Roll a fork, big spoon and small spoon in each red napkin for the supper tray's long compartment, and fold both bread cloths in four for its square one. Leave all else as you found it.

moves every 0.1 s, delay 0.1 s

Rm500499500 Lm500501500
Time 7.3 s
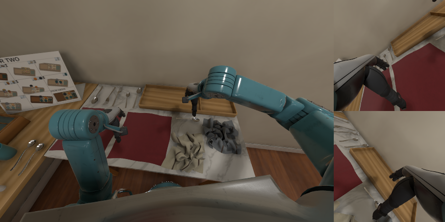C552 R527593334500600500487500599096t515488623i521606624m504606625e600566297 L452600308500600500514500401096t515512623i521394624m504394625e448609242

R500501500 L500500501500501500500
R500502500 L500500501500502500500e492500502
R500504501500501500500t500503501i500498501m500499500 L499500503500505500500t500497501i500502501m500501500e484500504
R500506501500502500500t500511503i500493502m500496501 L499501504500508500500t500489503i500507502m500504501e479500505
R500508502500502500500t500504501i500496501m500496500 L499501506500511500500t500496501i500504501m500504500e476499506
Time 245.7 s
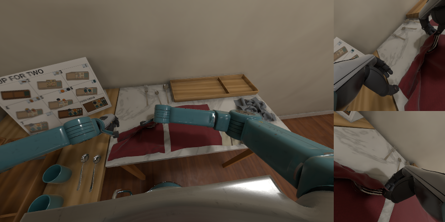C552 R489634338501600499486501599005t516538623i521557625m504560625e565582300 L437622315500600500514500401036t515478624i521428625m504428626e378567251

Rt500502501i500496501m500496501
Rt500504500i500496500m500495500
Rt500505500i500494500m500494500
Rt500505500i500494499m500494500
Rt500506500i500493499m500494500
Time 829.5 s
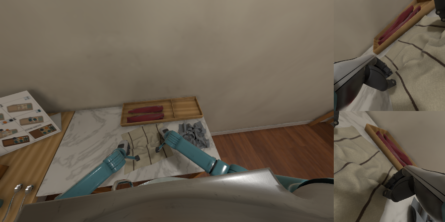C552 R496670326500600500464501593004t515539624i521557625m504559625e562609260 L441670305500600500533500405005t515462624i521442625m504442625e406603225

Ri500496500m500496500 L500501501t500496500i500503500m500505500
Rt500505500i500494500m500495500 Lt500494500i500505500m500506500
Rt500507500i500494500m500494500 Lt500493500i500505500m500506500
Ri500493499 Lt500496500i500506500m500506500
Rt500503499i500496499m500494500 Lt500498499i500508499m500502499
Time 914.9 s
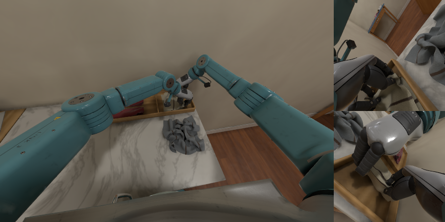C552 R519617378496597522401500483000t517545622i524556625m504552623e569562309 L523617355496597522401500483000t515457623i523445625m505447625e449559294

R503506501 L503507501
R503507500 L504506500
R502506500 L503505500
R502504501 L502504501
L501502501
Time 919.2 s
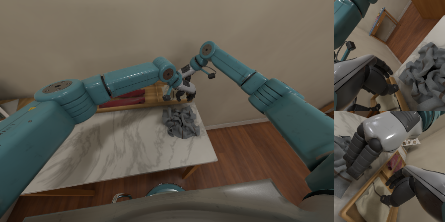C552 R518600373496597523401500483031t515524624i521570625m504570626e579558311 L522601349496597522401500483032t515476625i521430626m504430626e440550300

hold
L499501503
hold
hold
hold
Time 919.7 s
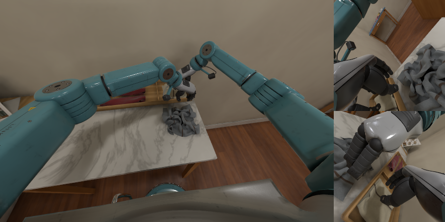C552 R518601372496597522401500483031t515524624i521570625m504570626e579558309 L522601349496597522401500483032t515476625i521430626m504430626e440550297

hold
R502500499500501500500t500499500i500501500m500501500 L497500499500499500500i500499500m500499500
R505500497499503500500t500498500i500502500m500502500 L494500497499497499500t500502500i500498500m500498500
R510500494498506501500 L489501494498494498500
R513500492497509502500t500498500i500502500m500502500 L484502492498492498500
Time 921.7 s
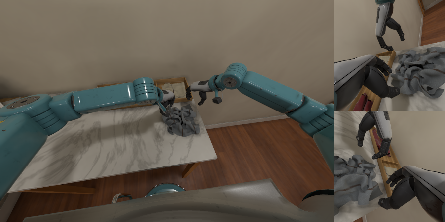C552 R536604349501600506426497568048t515515624i522578625m504578626e611563289 L500604336498600505449504414048t515485625i521422626m504422626e417558291

R503504484497518501500t500499500m500501500 L496502496497482499500t500501500m500499500
R503503486497517502500 L496502496498484499500
R502502488498515501500 L497502497498487499500
R501502491498510500500 L498502498498491499500
R501502494499506500500 L499501499499494500500
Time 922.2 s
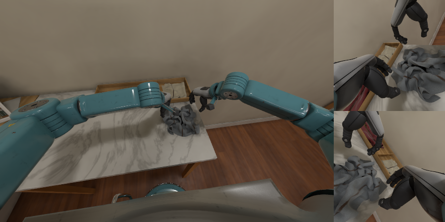C552 R537605341500600501450499586049t515514624i522578625m504579626e614564285 L498606334500600500476500403049t515485625i521421626m504421626e420561291

R501501497499503500500
hold
L499500500500500500500
hold
L500501500
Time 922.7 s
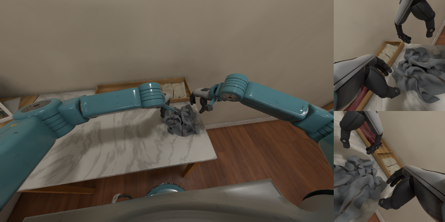C552 R538606340500600500453500588049t515514624i522578625m504579626e614564285 L498606334500600500479500402050t515486625i521421626m504421626e421561291

Le500496500
R500501500
Re499496498 Le500495498
R499501500e499494497 Le500495496
Re499492496 Le501493495
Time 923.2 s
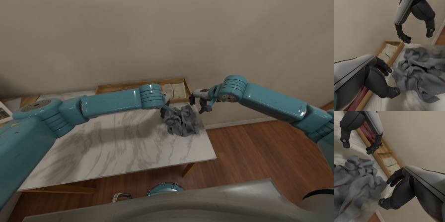C552 R538608341500600500453500588049t515514624i522578625m504579626e613566285 L498608334500600500479500402050t515486625i521421626m504421626e421562291

R500501500e499492496 L500502499e501493495
Re498491495 Le501491494
R500501500e498490494 Le502490493
Re497488494 Le503489493
Re497487494 Le503488493
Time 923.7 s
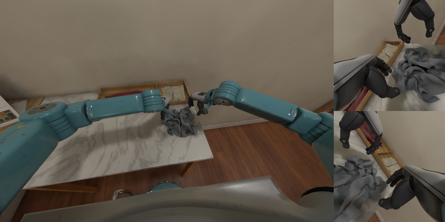C552 R537616344500600500453500588049t515514624i522578625m504579626e612569286 L497616337500600500479500402050t515486625i521421626m504421626e421565291

Re497486494 Le503488492
Re496486494 Le504487492
Re496486494 Le504487492
Re496487495 Le505487492
Re496487495 Le505488493
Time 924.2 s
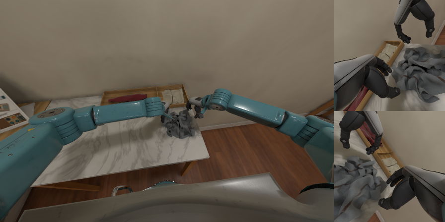C552 R537627347500600500453500588049t515514624i522578625m504579626e609573286 L497627340500600500479500402050t515486625i521421626m504421626e423570290

Re495487495 Le505488493
Re495487495 L500500500e505487493
Re495487496 Le506487493
Re495487496 Le506487493
Re494487496 L500500500e506487493
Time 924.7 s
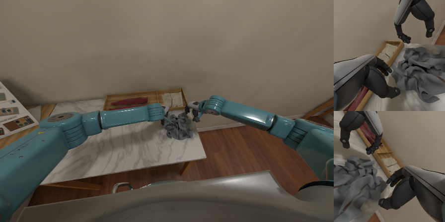C552 R536638349500600500453500588049t515514624i522578625m504579626e606577286 L496638343500600500479500402050t515486625i521421626m504421626e426574289

R500499500e494487496 Le506487494
Re495489497 Le506489495
Re496491498 L500499500e505491496
Re496492498 Le504493496
R500499500
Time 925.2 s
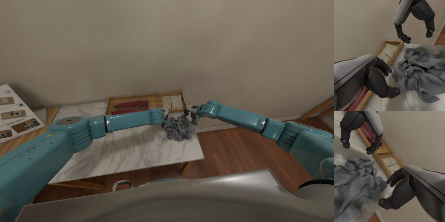C552 R536648351500600500453500588049t515514624i522578625m504579626e603580286 L496648344500600500479500402050t515486625i521421626m504421626e429577287

R500499500e498496499 Le502496498
R500499500e499497499 L500499500
Re499497499
hold
hold
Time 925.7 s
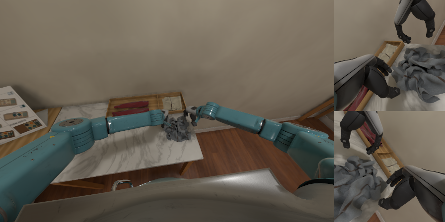C552 R536650351500600500453500588049t515514624i522578625m504579626e602581286 L496650345500600500479500402050t515486625i521421626m504421626e430578287

hold
R499503501 L500503501
R499508501 L500508502
R498513502501501501500 L501513502501499500500
R498515503 L501515503
R498516503501501501500 L500516504501499500500
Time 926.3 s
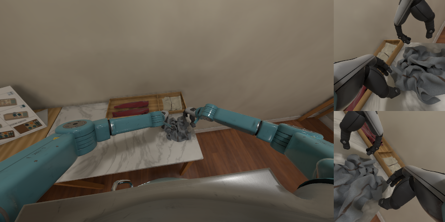C552 R535654352500600501454499589050t515514624i522578625m504579626e600582286 L496654345500600500480500402050t515486625i521421626m504421626e432579286

R497516502t500501500 L501516503501499500500
R499515501 L500515502
R500513501m500499500 L500513501t500499500m500501500
R500511501 L500511500
R500511500t500501500i500499500m500499499 L500511500i500501500
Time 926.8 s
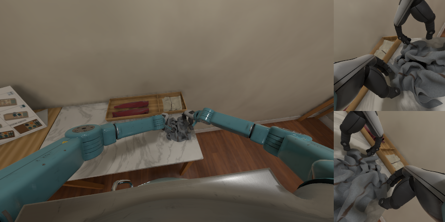C552 R535662353499600501454499589049t515515624i522578625m504579626e596586286 L496662347500600501481501402049t515485625i521421626m504421626e437583284

R499511500 L500511500
R500510500t500503500i500497500m500497500 L500510500t500497500i500503500m500503500
R500506500t501506500i499496500m500498500 L500506500t501494499i500504499m500503499
R500503500501500500500t500502500i500498500 L500503500501500499500t501483497i500511498m500506498
R500501500t500502500i500498500m500499500 L500501500t502471493i500518496m500510497
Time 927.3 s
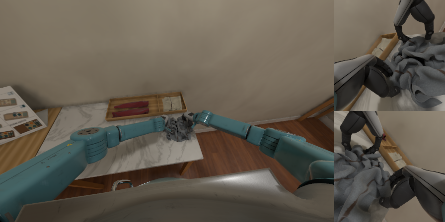C552 R535667353499600501454498589041t515519624i521575625m504576625e594588285 L496667347500600502481502402037t516478624i521427625m504425625e440585282

Rt500510498i500493498m500496499 L499500500501500500500t503468490i499521495m500512497
R500500500t500501500i500497500m500498500 L500500500t502476491i499517495m500511498
R500500500501501501500t500503500i500496500m500496500 Lt501489496i500510498m500509499
Rt500501501i500498501m500496501 Lt500495499i500507499
Ri500496500m500496500 L500500500501500500500t500496500m500503501
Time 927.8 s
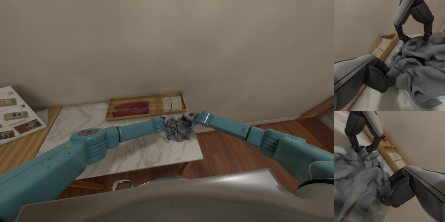C552 R535667353498600503455497589033t515523624i521570625m504572625e594588284 L496667347500600503481503402000t517455618i521442622m504440622e440585282

Rt500504500i500496500m500495500 Lt500498500i500506499m500502501
R500500499501499500500t500504500i500495500m500495500 Lt500498501
Rt500504500i500496500m500495500 L500500500501500499500t500499501i500506499m500502501
Rt500504500i500495500m500495500 Lt500497499i499507498m500502500
Rt500504500i500495500m500495500 Lt501491496i499511496m500504499
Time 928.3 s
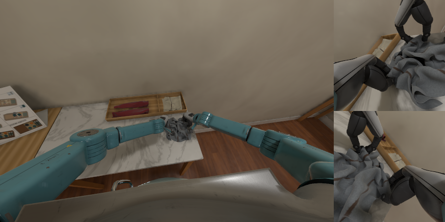C552 R535667353498600504454496589021t516529624i521564625m504565625e594589284 L496667347501600504481504402000t516456621i521443624m504443623e439586282

R500501500501501501500t499504500i500495500m500495500 L500500500t501487494i499513495m500505498
Rt499504500i500495500m500495500 L500501500501500500500t503480490i499518492m501507497
Rt500504500i500495500m500495500 Lt503479490
Rt500505500i500495500m500495500 Lt503478489i500520491m501506498
Rt500505500i500494500m500495500 L499500500
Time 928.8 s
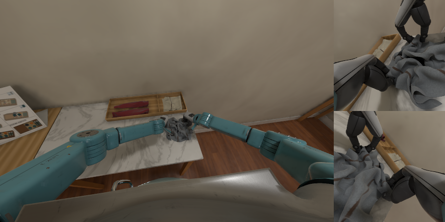C552 R535667353497600505455495589008t515534624i521556626m504557625e594589283 L497667347502600505481505402000t515455621i518442624m505446622e439586282

Rt500505500i500494500m500495500 Li502521491
Rt500505500i500494499m500495500 Lt504477488i501521491m500507497
Rt500505500i500494499m500495500 Li501522490
Rt500507499m500494499 Lt505476488m500507497
Rt500508499i499496499m500497499 Lm500508497
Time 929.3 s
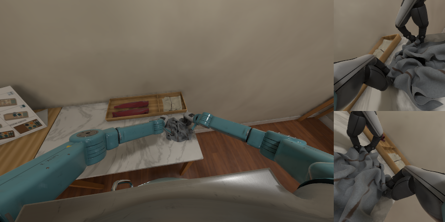C552 R535667353497600505455495589000t515538626i522552626m504551626e594589283 L496667347502600505481506402000t515454621i521444625m505448623e439586282

Rt502519493i498488495m500494496 Lt504478488
Rt504531486i497480491m501491495
Rt505538480i497474487m501487493 Li496519491m501509496
Rm501488493 Lt505480489
hold
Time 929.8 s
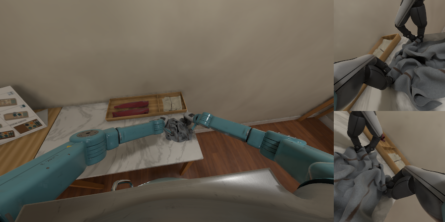C552 R535667353497600505455495589000t515540625i521550626m505549625e594589283 L497667347502600505481505402000t514450619i523446624m505447624e439586282

Li497520490
R500500500i497475487 Li497520490m500511494
hold
Lt506480489
hold
hold
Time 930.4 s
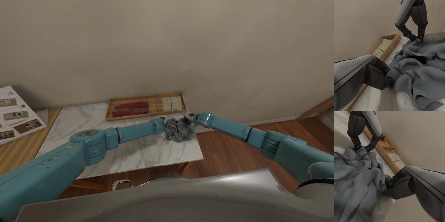C552 R535667353497600505455495589000t515540625i521551626m505549625e594589283 L496667347501600505481505402000t513450619i522448624m505445626e439586282

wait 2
R500499500 L499499499
R500498499 L498498499500499500500
R500496499499501500500 L495496498499498500500
R500494498499502499500 L494494497499498500500e490496504
R500492497499503499500 L491492497498498501500
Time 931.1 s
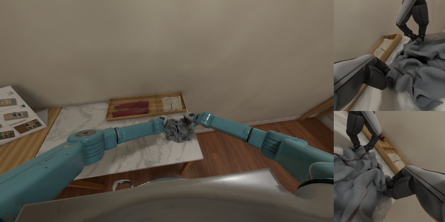C552 R535666352497600504456495590000t515540625i521551626m505549625e595589283 L495666346501600504483505402000t513450619i522448624m505445626e437586282

R499492496498503499500 L490492496498498501500
R499492496498503499500 L490491495498497500500
R498492496498503499500 L490492495498496500500
R497494495498503499500 L488494494498496501500
R496495493498503500500 L487496492498497501500
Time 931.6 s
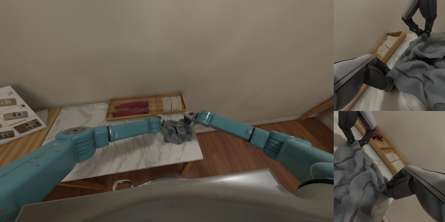C552 R534661350499600501461499592000t515540625i521551626m505549625e596588283 L490661343501600501488501401000t513450619i522448624m505445626e430584283

R494497490499504500500 L485497490499496500500
R493499489500505499500 L484498488500495500500
R492499489500505500500e498504496 L483499488500495500500
R492499489500504500500 L483500488500496500500
R492499489500504500500 L483500488500496500500
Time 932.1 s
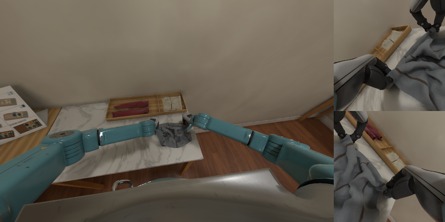C552 R531660345500600500468500595000t515540625i521551626m505549625e595590281 L481660338500600501495501400000t512450619i522449624m505444626e422584280

R492499489500505500500 L483500488499495500500e484499494
R493499489500505500500 L483499488499495500500e485498494
R492499488500505500500 L483499488500495500500e485499493
R492499489500505500500 L483499487500495500500
R492500488500504500500 L483499488500495500500
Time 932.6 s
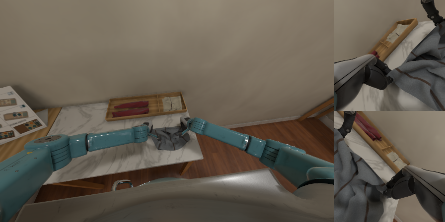C552 R526659339499600500476500597000t514540625i521550626m505549625e594593278 L472660331500600500504500400000t512450619i522449624m505444626e413584276

R492500489500504500500 L483499488500495500500
R493500488500505500500 L483500488500495501500
R494499490500504500500 L485500489500496501500
R494499491500503500500 L487500491500497500500
R496500494500503499500 L490500493499498500500
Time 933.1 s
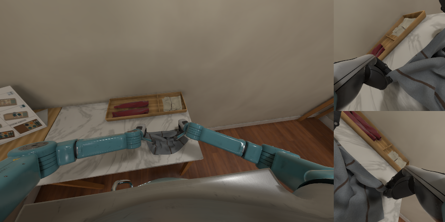C552 R523659333499600500484500599000t514540625i521550626m505549625e591597274 L464659325500600501512501401000t512450619i522449624m505444626e406585271

R498500497 L493500496499498500500
R500500499 L496500498
R502500500500500500500
L498501500500500501500
R502500501
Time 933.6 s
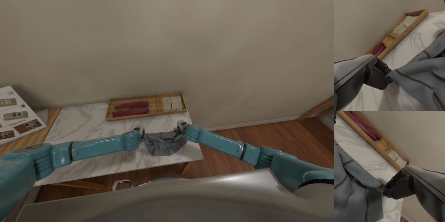C552 R521659331499600500486500599000t514540625i521550626m505549625e589598273 L462659323501600500514500401000t512450619i522449624m505444626e403585269

hold
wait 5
R502502500 L498502499
R502503498 L499503498
R502506496 L499506496
R502508494 L500509494
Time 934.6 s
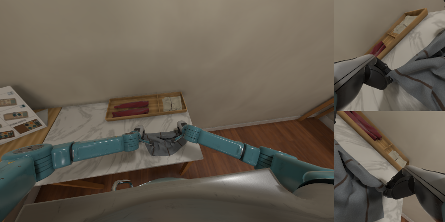C552 R521660331499600500486500599000t514540625i521550626m505549625e589598273 L462660322501600500514500401000t512450619i522449624m505444626e403585268

R501510493 L501511493
R501510493 L501511493
R501510493 L501510493
R501510493 L501509493e502503499
R501508494 L501507495e502502500
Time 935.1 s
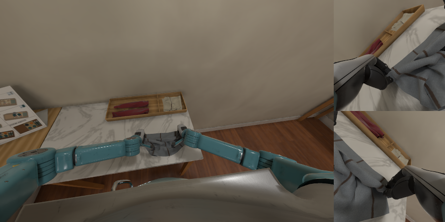C552 R522665327500600500486500599000t514540625i521550625m505549625e589600270 L463665319500600500514500401000t512450619i522449624m505444626e405588266

R501504497 L501505497e502501500
R501502499
hold
hold
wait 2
Rt505534483i497477489m500489494 Lt506482491i497516492
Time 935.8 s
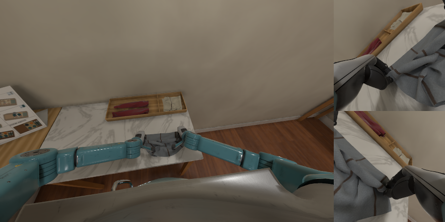C552 R522667326500600500486500599000t514540625i521550625m505549625e589600269 L464667317500600500514500401000t512450619i522449624m505444626e405588266

Rt503522491i498487494m499495497 Lt505492497i498509496m499508496
Rt502505497i499500498m500503499 Lt503506503i498499500m499503498
Rt502498499i501508501m501507500 Lt503512504i499496501m499501499
Ri502505499m501506500 Lt504513505i499495501m500501499
Rt502497500m501505500 Lt505514505i499496501
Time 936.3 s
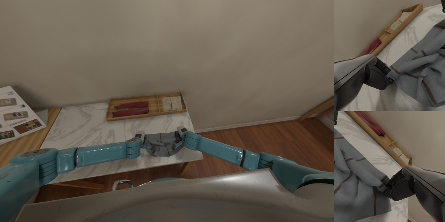C552 R522667326500600500486500599000t515540624i521555626m504554625e589600269 L463667317500600500514500401000t512456622i522446625m504444626e405588266

Rt500496500i500503499m500504500 L500500501t503509503i499496501m500498500
R499500501i500502500 L500499501t500503500i500498500
R499499502t500496501i500504501m500504501 L500499501t499502499i500496500m500495500
L500499501
R500499501t500495500i500505500m500504500 L500499502t499502500i500497500m500496500
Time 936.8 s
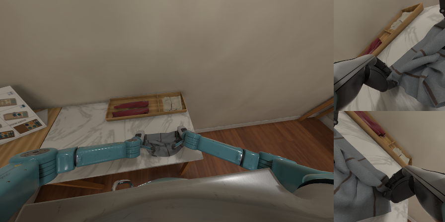C552 R522666326500600500486500599010t515535624i521559625m504560625e589600269 L463667318500600500514500401010t516466624i521441625m504441625e405588266

R500499501 Lt500503500i500497500m500496500
R500499502t500497500i500503500m500503500 L500500501t500504500i500496500m500496500
Rt500496500i500503500m500504500 L500500501t500504500i500496500m500496500
R499499501t500495500i500504500m500505500 L500499502t500504500i500496500m500497500
R499498501t500495500i500504500m500504500 L500498502t500504500i500496500m500496500
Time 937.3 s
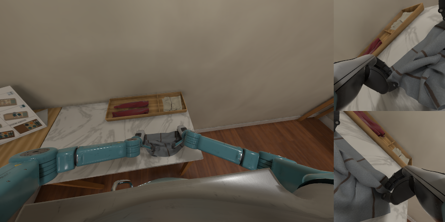C552 R522666327500600500486500599020t515529624i521564625m504565625e589600269 L463666318500600500514500401020t515471624i521436625m504435625e405588267

R500496502i500504500m500503500 L499496501t500504500i500496500m500496500
R501493502t500496500i500504500m500503500 L499493501t500504500i500496500m500496500
R501490502t500496500i500504500m500504500 L499490501t500504500i500497500m500497500
R501488501t500496500i500504500m500504500 L498488501t500504500i500496500m500496500
R501488502t500496500i500504500m500504500 L498488502t500504500i500496500m500496500
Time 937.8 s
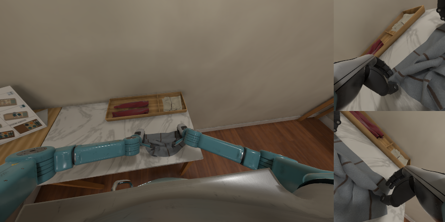C552 R522662328500600500486500599034t515523624i521571625m504571625e590599270 L463662319500600500514500401033t515477624i521429625m504429625e403586267

R501489503m500503500e504495506 L498489503t500504500
R502491506t500497500i500503500m500503500 L497491505t500504500i500497500m500497500
R503494509 L495494509
R503497512t500498500i500502500m500502500 L493496512i500498500m500498500
R503499513 L492498513
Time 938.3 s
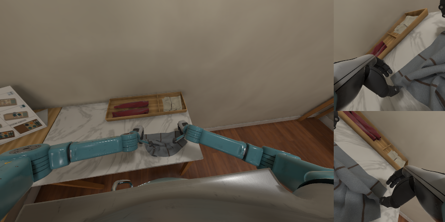C552 R523658331500600500486500599041t515519624i521575625m504575625e591597273 L461658322500600500514500401042t515481624i521425625m504425625e402584268

R503499512t500498500 L493499511t500501500i500499500
R502499509 L495499509
R501499505 L497499506
hold
hold
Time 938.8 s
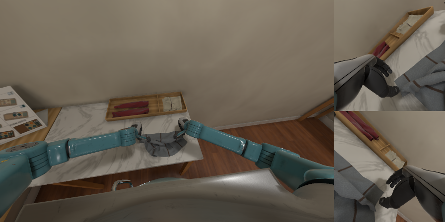C552 R524657336500600500486500599044t515517624i521576625m504576625e591596275 L458658327500600500514500401043t515482624i521424625m504424625e401583269

hold
R500501500t501501500m500499500 L500501500t501498500i500501500m500501500
R500503500t501502500i500498500m500498500 L500503500501500500500t501492499i500505499m500503499
R500504499t501505500i500497500 L500504501t500496500i500504500m500504500
R500504498t500502500i500498500m500498500 L500504501t501491498i500506499m500503499
R500504498t500505500i500498500m500498500 L500504501501500500500t500500501i500500501m500501500e502500502
R499505499501500500500t500511498i500493499m500495499 L500505500t500498500i500504500m500504500
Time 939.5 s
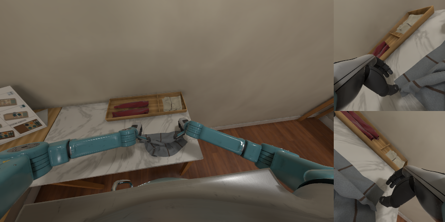C552 R524659335500600500486500599039t515520624i521574625m504574625e590597275 L458659327500600501514501401033t515476624i521429625m504428625e402583269

R499505499t500501500i500499500m500499500 L500504501t499499501
R500504498t500506499i500495500m500497500 L500504501501500500500t500496500i500505500m500504500
R500504498t500496501i500501501m500500501 L500504501i500504500m500504500
R500504499t500499500i500499500m500498500 L500505500t500496500i500504500m500504500
R499505499501500500500t500498501 L500505500t500496500i500505500m500504500
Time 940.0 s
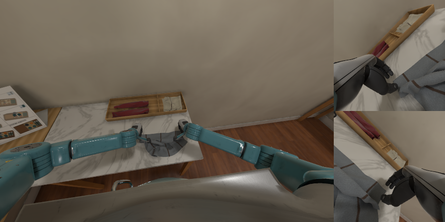C552 R524661334500600501486499599028t515527624i521569625m504570625e590598274 L458661328500600502514502401025t515473624i521434625m504432625e403584269

R499505499 L500505501i500504500m500504500
R499506499499500500500 L500506501499500500500t500497500i500503500m500504500
R500508500498500500500 L500508501498500500500t500492498i500505499
R500509501498500500500 L500509501496500500500t500499500i500501500
R500508501497500500500 L500508501495500499500t500495499i500504499m500502500
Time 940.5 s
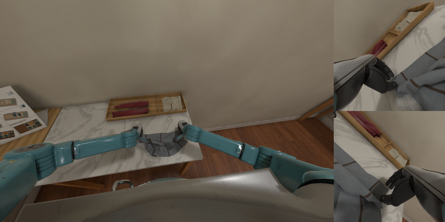C552 R523665334500600500486500599030t515525625i521569625m504569625e588599273 L458665328500600500514500401011t515465623i521441625m504439625e405585269

R500507501497500500500 L500507501495500499500t501487496i500509497m500505498
R500506501497500500500 L500506501496500500500t500499500i500501500m500501500
R500504500 L500504501496500500500t500505502i500495502m500499501
R500502500498500500500 L500502501497500499500t499511502i500491502m500495501
R500502500 L500501501
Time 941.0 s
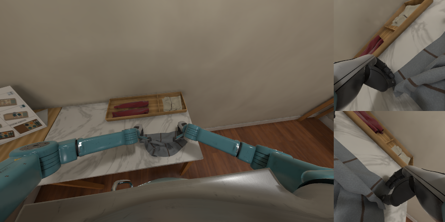C552 R523668334500600496486504599030t515525625i521569625m504569625e587599274 L458668328501600493514493401005t516462623i521443625m504441625e406585271

R500501500 L499501501501500500500m500498500
Rt500499500 L499501502t500504500i500493500m500496500
Ri500501501 L499501502501500501500
Rm500501501 L499501502501500501500t500505501i500491501m500495501
Rt500498500i500503501m500503501 L500501502501500500500i501493501
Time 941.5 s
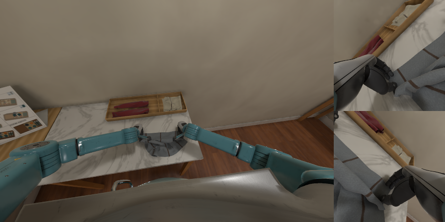C552 R523668334500600495486505599030t515524625i521569625m504569625e587599275 L458668329501600493514493401021t515471624i521435625m504435625e407585271

R500501500m500502500 L500501502501500500500t500505500i501491500m500495500
R500501501i500504500m500502500 L500502503t500502500i501493501
R500501502t500498500i500505500m500503500 L500502503t500504500i500492500m500493500
R500501503501500500500m500502500 L500501503501500500500i500493501
R499501503t500497500i500506500m500504500 Lt500505500i500491500m500495500
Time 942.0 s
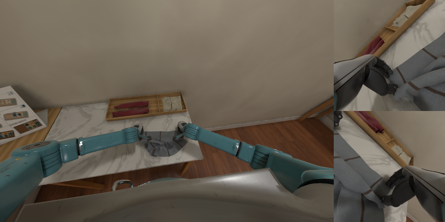C552 R523668335500600495486505599035t515522625i521572625m504572625e587599275 L458668330501600495514495401032t515476624i522428625m504429625e407585271

R499501502 L499502502
Ri500504500m500503500 Li500496500
Rm500502500 L500501501
Li500499501
Lt501496499i500500501
Lt501490499i500505500m500502500
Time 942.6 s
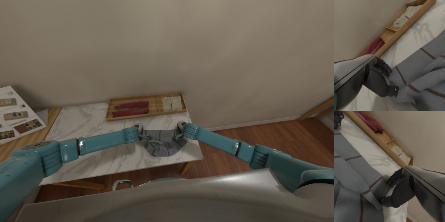C552 R523668335500600496486504599042t515520625i521577625m504576625e586599275 L458668331501600496514496401043t515480624i521421625m504424625e407585271

Ri499500500 Lt501485497i500508499m500504499
Ri500499500 Lt501487497i500509498m500505499
Ri500499500m500499500 Lt500509501i500501500m500500501
Ri500499500 L500501500m500498501
Ri500499500 Li500496501
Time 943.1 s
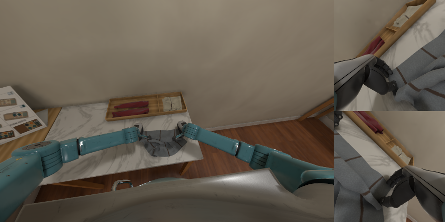C552 R523668335500600496486504599042t515519625i521576625m504576625e586599275 L458668331501600496514496401024t516468622i521429624m504428624e407585271

Ri500498500 Li500496501m500497501
R500501500500502499500 Li500496501
R498501500501507499500 L500501500501500500500
R497502500502510500500i500499500 L499502500502500500500i500497501
R498502499503507501500 L499503499503500500500
